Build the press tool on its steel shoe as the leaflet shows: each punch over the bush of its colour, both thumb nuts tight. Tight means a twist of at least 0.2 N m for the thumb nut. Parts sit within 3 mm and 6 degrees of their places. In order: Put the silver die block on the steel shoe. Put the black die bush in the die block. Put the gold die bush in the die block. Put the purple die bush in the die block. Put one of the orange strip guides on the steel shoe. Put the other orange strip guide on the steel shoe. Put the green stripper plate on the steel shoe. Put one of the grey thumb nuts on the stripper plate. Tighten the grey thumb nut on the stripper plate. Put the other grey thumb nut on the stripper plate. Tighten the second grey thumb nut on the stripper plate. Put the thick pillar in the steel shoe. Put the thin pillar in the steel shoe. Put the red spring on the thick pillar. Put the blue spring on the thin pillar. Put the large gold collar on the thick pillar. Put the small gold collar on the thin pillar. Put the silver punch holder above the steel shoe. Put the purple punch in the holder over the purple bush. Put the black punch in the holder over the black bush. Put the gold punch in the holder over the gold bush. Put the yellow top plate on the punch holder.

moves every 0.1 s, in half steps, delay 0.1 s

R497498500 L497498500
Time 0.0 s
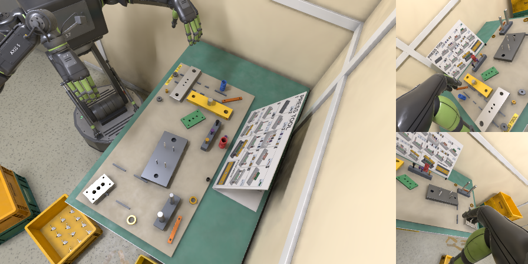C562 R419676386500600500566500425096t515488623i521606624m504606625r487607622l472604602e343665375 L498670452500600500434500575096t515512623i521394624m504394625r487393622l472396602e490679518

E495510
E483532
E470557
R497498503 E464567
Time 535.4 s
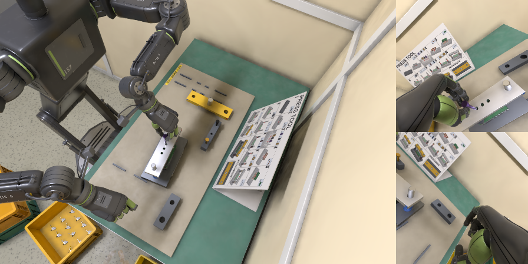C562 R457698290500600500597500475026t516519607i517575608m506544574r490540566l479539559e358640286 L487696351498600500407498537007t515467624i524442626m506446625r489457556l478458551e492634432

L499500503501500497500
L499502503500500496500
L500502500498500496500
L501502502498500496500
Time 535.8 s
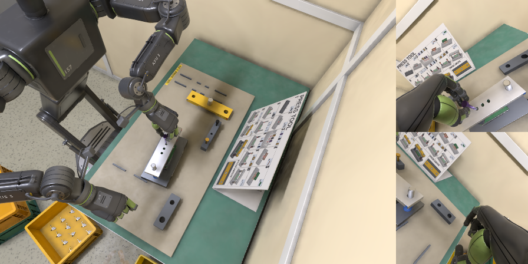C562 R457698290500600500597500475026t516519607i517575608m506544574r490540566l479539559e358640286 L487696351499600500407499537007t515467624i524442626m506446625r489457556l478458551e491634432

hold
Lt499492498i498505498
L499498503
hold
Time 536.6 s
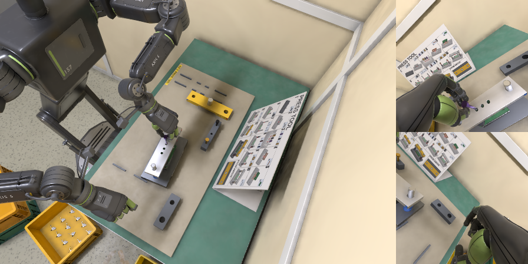C562 R457698290500600500597500475026t516519607i517575608m506544574r490540566l479539559e358640286 L488697351501600500407501537008t515467625i523443625m506446625r489457556l478458551e491634431

L499510503
L499512503
L499510503
L499510503
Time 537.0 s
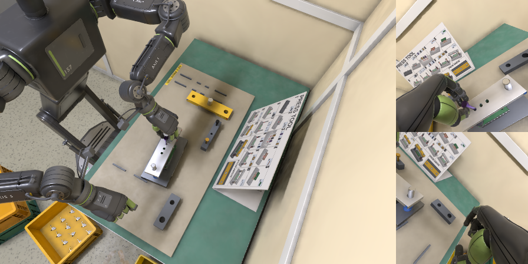C562 R457698290500600500597500475026t516519607i517575608m506544574r490540566l479539559e358640286 L488700351501600500407501537008t515467624i523443625m506446625r489457556l478458551e491636431

L499510503
L500508504
L500504504
hold
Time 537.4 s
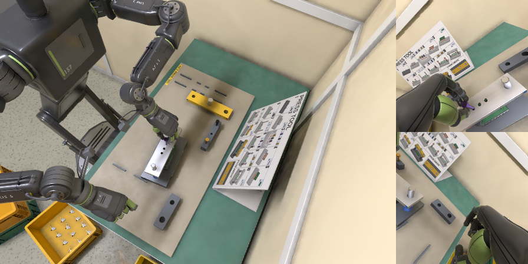C562 R457698290500600500597500475026t516519607i517575608m506544574r490540566l479539559e358640286 L488702351501600500407501537008t515467624i523443625m506446625r489457556l478458551e491637431

hold
L499498503
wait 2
L499502503
L499506503
L497512504
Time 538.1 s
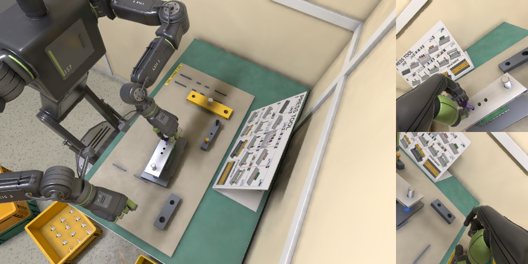C562 R457698290500600500597500475026t516519607i517575608m506544574r490540566l479539559e358640286 L488703351501600500407501537008t515467624i523443625m506446625r489457556l478458551e492638431

L497514504
L497514504
L499514503
L499516503t501491498
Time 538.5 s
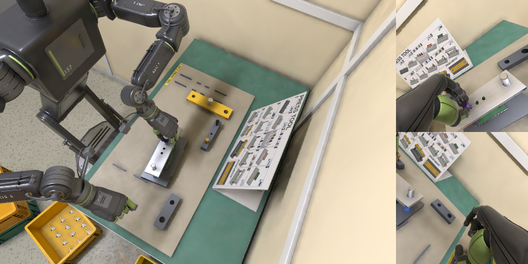C562 R457698290500600500597500475026t516519607i517575608m506544574r490540566l479539559e358640286 L488706351501600500407501537008t515467624i523443625m506446625r489457556l478458551e492640431

L499516503
L499512503
L499506503499500498500
L499502503
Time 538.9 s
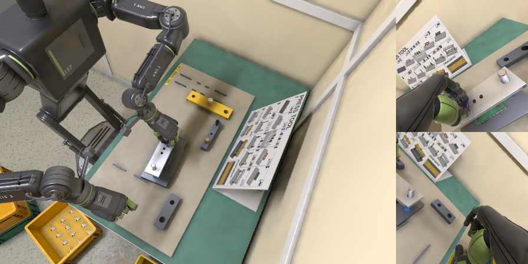C562 R457698290500600500597500475026t516519607i517575608m506544574r490540566l479539559e358640286 L488710351501600500407501537007t515467625i523442625m506446625r489457556l478458551e492642430

hold
hold
L499500503t500496499i500502499m500502499
Lt500501500i500501500m500501500
Lt500502500i500498500m500498500
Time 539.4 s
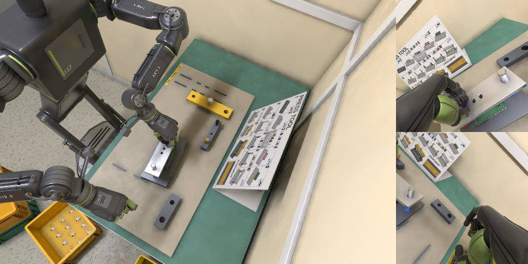C562 R457698290500600500597500475026t516519607i517575608m506544574r490540566l479539559e358640286 L488710351501600500407501537008t515467625i523442626m506446625r489457556l478458551e492642430

Lt500504500i499496500m500496500
Lt500510500i500490500m500486500r500501502l500501501
Lt500511500i500491500m500486500r500500504l501502505
Lt500510500m500492500r500501504l500501503
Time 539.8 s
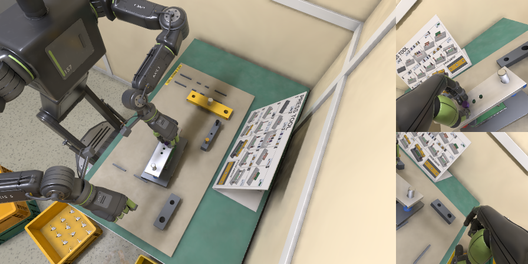C562 R457698290500600500597500475026t516519607i517575608m506544574r490540566l479539559e358640286 L488710351501600500407501536017t515470624i523437626m506439626r489457557l478458551e492642430

Li500499500l501502503
Lr501503504l501502503
hold
Lt500501500r500501505l500500504
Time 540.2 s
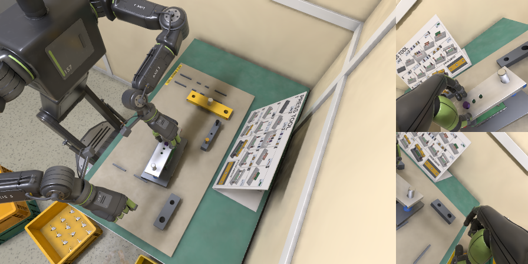C562 R457698290500600500597500475026t516519607i517575608m506544574r490540566l479539559e358640286 L488710351501600500407501536032t515479624i523432626m506431626r490459562l478461556e492642430

Lt500495499i500502499m500503499r500499502l500499502
Lt501490499i500504499m500505499r500499498l500499499
Lt501490499i500504499m500504499r500500497l501499497
L499498503500500500500m500502499r500500497
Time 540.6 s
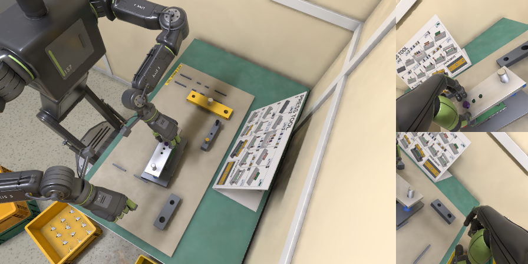C562 R457698290500600500597500475026t516519607i517575608m506544574r490540566l479539559e358640286 L488711351501600500407501537025t515475624i523434625m506434625r490460565l479461559e492642430

L499488503t499504501i501496501m500496501r500500502l500500502
L499472503t499507502r500500502l500500502e499480498
L510458502t499505501r500500502e499472503
L526450498500504500500i500499500r500500502l500500501e503474510
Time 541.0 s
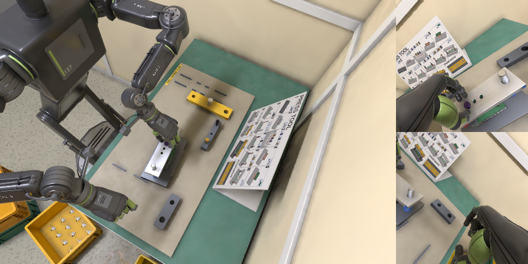C562 R457698290500600500597500475026t516519607i517575608m506544574r490540566l479539559e358640286 L487708351501600500407501537025t515473624i524432625m506433625r490460564l479461558e491640430

L544456498e504480518
L561468501501504502500e506488522
L563480511501504502500
L559490524
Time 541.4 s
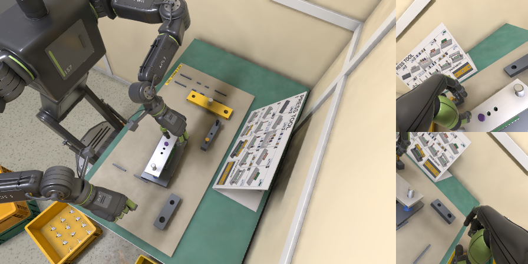C562 R457698290500600500597500475026t516519607i517575608m506544574r490540566l479539559e358641286 L497700350500600500408500539028t515475624i524432625m506432625r490460566l479461559e492636434

L553498539498502501500
L553500549
L555502558499502498500e514502556
L555508562e511502559
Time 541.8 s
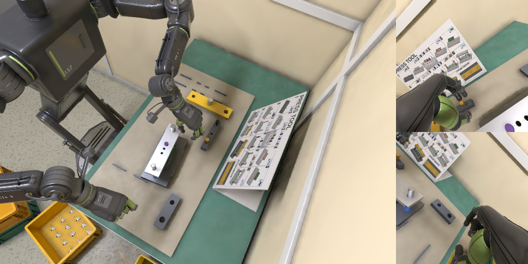C562 R457698290500600500597500475026t516519607i517575608m506544574r490540566l479539559e358641286 L509699357499600500409499540028t515475624i524432625m506432626r490460566l479461559e496637444

L553510563500502500500e509504558
L551510562
L552506559500502500500
L548510557
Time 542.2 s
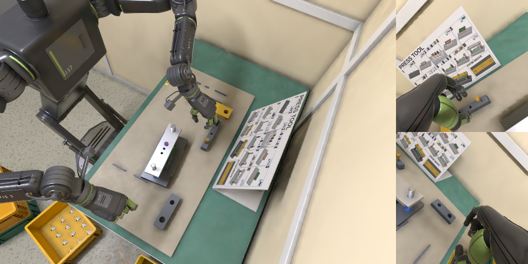C562 R457698290500600500597500475026t516519607i517575608m506544574r490540566l479539559e357641286 L522701370500600500409500542028t515475624i524432625m506432626r490460566l479461559e498637457

L544516549500502500500
L542522540
L538536532499502498500e501516520
L534552528499502498500
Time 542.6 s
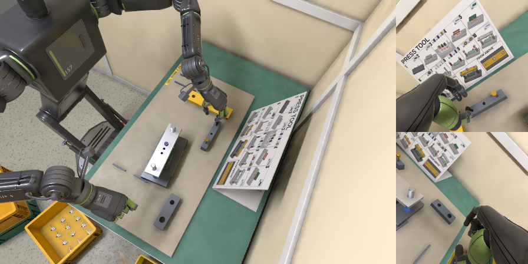C562 R457698290500600500597500475026t516519607i517575608m506544574r490540566l479539559e357641286 L532705381500600500410499543028t515475624i524432625m506432626r490460566l479461559e498641467

L528558524
L519548520
L512528514
L504510507500502500500
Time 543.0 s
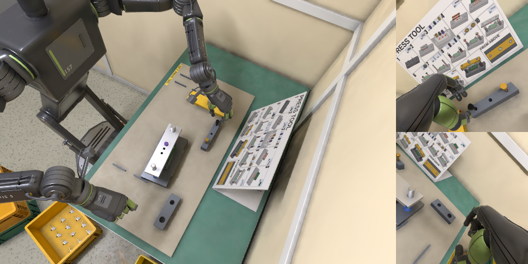C562 R457698290500600500597500475026t516519607i517575608m506544574r490540566l479539559e357641286 L538716385500600500410500544028t515475624i524431625m506432626r490460566l479461559e498646469

L499500503
hold
hold
hold
L498506501
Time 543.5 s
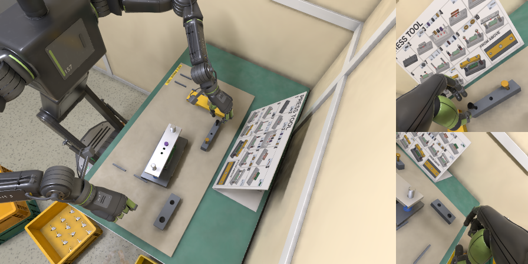C562 R457698290500600500597500475026t516519607i517575608m506544574r490540566l479539559e357641286 L539718386500600500411500545028t515475624i524431625m506432626r490460566l479461559e498647469

L498516501
L498520501
L498518501
L499516503
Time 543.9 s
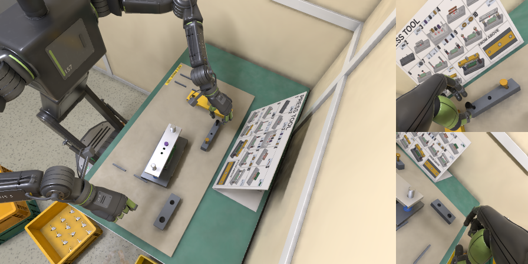C562 R457698290500600500597500475026t516519607i517575608m506544574r490540566l479539559e357641286 L539721386500600500411500545028t515475624i524431625m506432626r490460566l479461559e498649468

L499516503
L499510503
hold
hold
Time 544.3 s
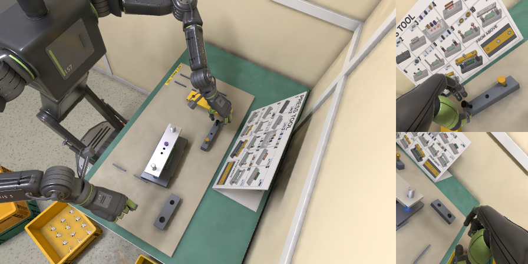C562 R457698290500600500597500475026t516519607i517575608m506544574r490540566l479539559e357641286 L539725386500600501411500545028t515475624i524431625m506432626r490460566l479461559e498651468

Lt500494500i500505500m500505500
hold
Lt500495500i500506500m500506500
Lt500496500i500506500m500506500
Lt500496500i500506500m500506500
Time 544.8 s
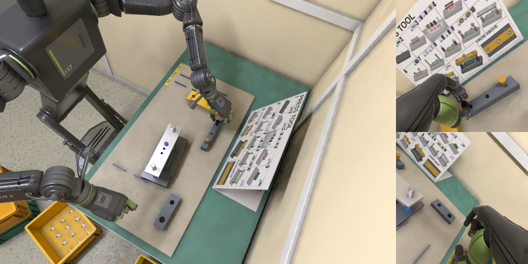C562 R457698290500600500597500475026t516519607i517575608m506544574r490540566l479539559e357641286 L539725386500600500411500545017t515469624i524437626m506437626r490460566l479461559e498651468

Lt500496500i500506500m500506500
Lt500499500i500506500m500506500
Lt500497499i499502499m500502499
Lt501492498i499502499m500502498r500500499l500500499
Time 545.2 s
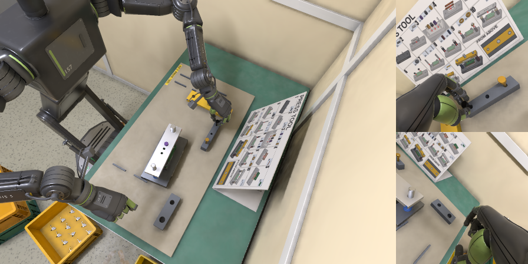C562 R457698290500600500597500475026t516519607i517575608m506544574r490540566l479539559e357641286 L539725386500600500411500545009t515468625i524443626m506443626r490460566l479461559e498651468

Lt501488496i499502498m500503497r500500497l500500497
L498498501t501489497i499504499l501500497
Li499505498m500505498r500500497
Li499506498r500500497l501499498
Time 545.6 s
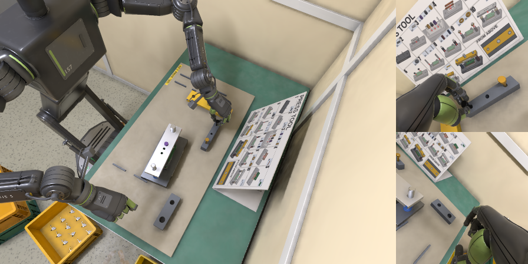C562 R457698290500600500597500475026t516519607i517575608m506544574r490540566l479539559e357641286 L539725386500600500411500545008t515465624i524442626m506442625r490460564l479460557e498651468

Lr500500497l500500498
hold
Lr500500497l500500498
hold
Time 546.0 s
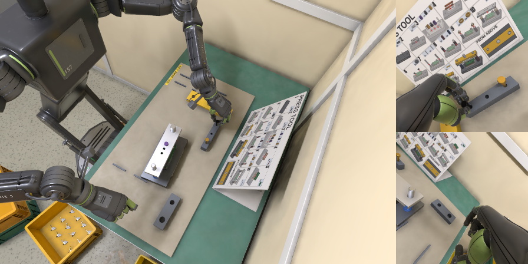C562 R457698290500600500597500475026t516519607i517575608m506544574r490540566l479539559e357641286 L539725385500600500411500545008t515466624i524443625m506443626r490460560l479460554e498651467

hold
Lr500499498l500499498
hold
hold
Lr499499499l500499499
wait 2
L499492503r500498499e500492496
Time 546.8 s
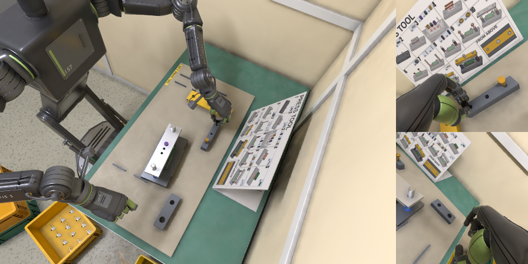C562 R457698290500600500597500475026t516519607i517575608m506544574r490540566l479539559e357641286 L539725385500600500411500545008t515466624i524443625m506443626r490458556l478458551e498651467

L499486503e501488497
L498478501
L499476503
L499470503
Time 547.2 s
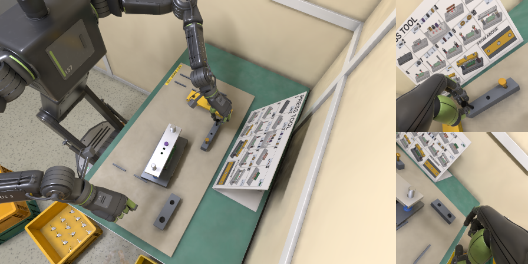C562 R457698290500600500597500475026t516519607i517575608m506544574r490540566l479539559e357641286 L539722385500600500411500545008t515466624i524443625m506443626r490457556l478458551e498649468

L497472504
L497472504
L500472504
L500478504
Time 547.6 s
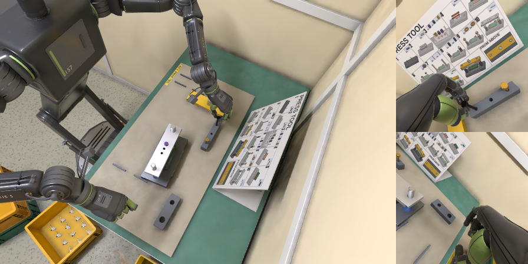C562 R457698290500600500597500475026t516519607i517575608m506544574r490540566l479539559e357641286 L539716386500600500411500545008t515466624i524443625m506443626r490457556l478458551e498646469

L499484503
L498490501
hold
hold
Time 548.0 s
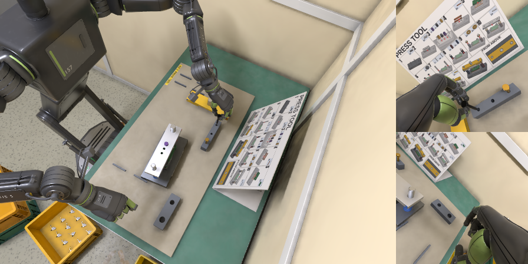C562 R457698290500600500597500475026t516519607i517575608m506544574r490540566l479539559e357641286 L539713386500600500411500545008t515466624i524443625m506443626r490457556l478458551e498645469

hold
L494482496
L486464489
L477448480e499470485
L470442470e499466476
